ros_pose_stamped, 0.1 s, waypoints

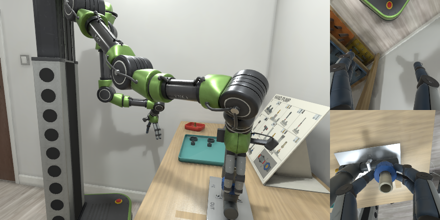R 529 -633 845, -1 -1 -100, -42 -91 1, 38, tips 0 -28 144, 12 26 146, -12 27 146. L 379 252 688, 0 0 -100, -50 87 0, 126, tips 0 75 145, 12 -74 147, -12 -74 147. Camera 306 -1046 1103, 12 98 -18, 99 -11 3
right_pose: {position: {x: 0.5289, y: -0.6334, z: 0.8447}, orientation: {x: 0.977, y: -0.213, z: -0.003, w: 0.006}}
right_gripper: {position: 0.0378}
right_thumb: {thumb_x: 0.0000, thumb_y: -0.0284, thumb_z: 0.1443}
right_index: {index_x: 0.0115, index_y: 0.0263, index_z: 0.1458}
right_middle: {middle_x: -0.0115, middle_y: 0.0267, middle_z: 0.1458}
left_pose: {position: {x: 0.3790, y: 0.2517, z: 0.6879}, orientation: {x: 0.258, y: -0.966, z: 0.000, w: 0.002}}
left_gripper: {position: 0.1261}
left_thumb: {thumb_x: 0.0000, thumb_y: 0.0752, thumb_z: 0.1454}
left_index: {index_x: 0.0115, index_y: -0.0741, index_z: 0.1465}
left_middle: {middle_x: -0.0115, middle_y: -0.0741, middle_z: 0.1465}

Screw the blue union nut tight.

right_pose: {position: {x: 0.5269, y: -0.6331, z: 0.8448}, orientation: {x: 0.799, y: -0.602, z: -0.001, w: 0.004}}
right_gripper: {position: 0.0234}
right_thumb: {thumb_x: 0.0000, thumb_y: -0.0061, thumb_z: 0.1372}
right_index: {index_x: 0.0115, index_y: 0.0103, index_z: 0.1415}
right_middle: {middle_x: -0.0115, middle_y: 0.0105, middle_z: 0.1415}
left_pose: {position: {x: 0.3795, y: 0.2514, z: 0.6878}, orientation: {x: 0.257, y: -0.966, z: -0.001, w: 0.002}}
